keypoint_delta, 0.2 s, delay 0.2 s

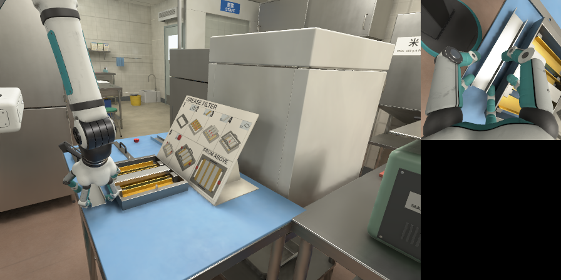R -324 371 612, -30 85 44, 93 16 33, 71, tips 0 -43 147, 42 -13 146, 26 35 147, -25 36 146, -41 -14 147. Base. Camera 408, 1 32 95, 100 -4 0

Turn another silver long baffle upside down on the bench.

R529472457505501502496499499t500499500i500500500m500500500r500496499l501504500 B500500500
